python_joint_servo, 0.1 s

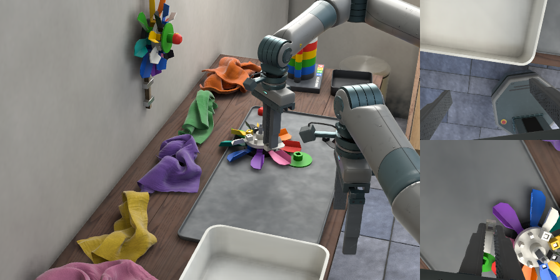R joints 101 50 -107 103 -84 80 19, 603 -305 94, 0 1 -100, 54 -84 -1, 15. L joints 100 49 -80 122 -75 101 -105, 492 232 227, 0 0 -100, 0 -100 0, 128. Torso joints 621. Camera 720 1312 1048, 2 -86 -51, -100 -3 0
right.servo_j([1.769, 0.872, -1.859, 1.797, -1.475, 1.404, 0.326])
right.gripper.move(0.015)
left.servo_j([1.747, 0.852, -1.400, 2.122, -1.312, 1.764, -1.837])
left.gripper.move(0.128)
torso.move(0.621)

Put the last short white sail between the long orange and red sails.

right.servo_j([1.795, 1.018, -1.893, 1.785, -1.487, 1.418, 0.356])
right.gripper.move(0.000)
left.servo_j([1.749, 0.851, -1.399, 2.120, -1.310, 1.767, -1.837])
torso.move(0.619)
